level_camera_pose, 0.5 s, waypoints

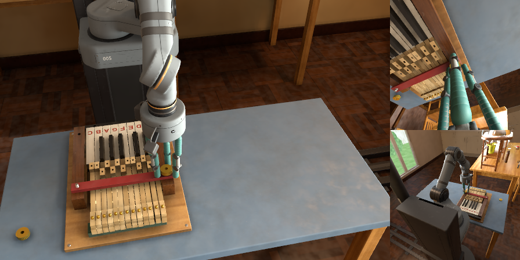R -74 760 686, 0 100 0, 88 0 48, 37. Base. Camera 840, 0 67 74, 100 0 0
R481690422500600500588500548037 B500500500

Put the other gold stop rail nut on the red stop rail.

R480685422500600499588500548037 B500501500
